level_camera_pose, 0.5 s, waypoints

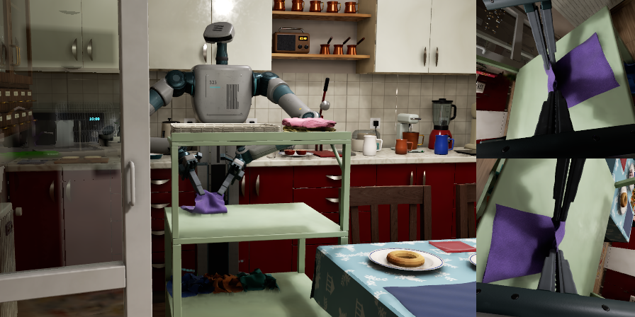R -156 422 2257, 44 73 -52, 28 -67 -69, 3. L -75 426 2289, -41 57 -71, -27 67 69, 2. Base. Camera 1301, 0 12 99, 100 -1 0
R461606814544573448528433431003 L481607822459557429473567569002 B500500500

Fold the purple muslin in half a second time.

R460606815545571446527432432001 L481607823459556428473567569000
